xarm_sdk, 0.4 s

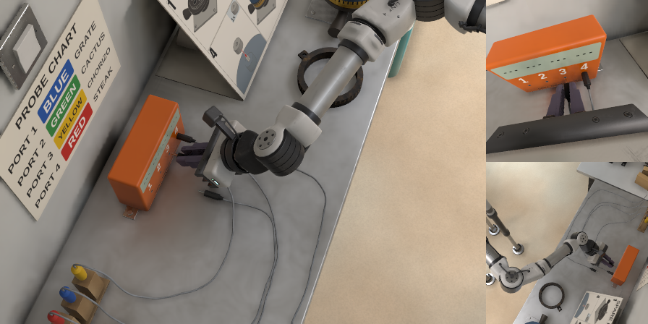R 843 338 48, 78 18 -60, 22 -98 0, 12. Camera 383 748 1196, 28 -35 -89, -83 -55 -5
arm.set_servo_cartesian([843.5, 338.2, 47.9, 179.9, -53.1, 12.8])
arm.set_gripper_position(91)

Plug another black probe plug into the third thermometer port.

arm.set_servo_cartesian([858.8, 342.4, 47.5, 179.6, -52.8, 13.2])
arm.set_gripper_position(0)
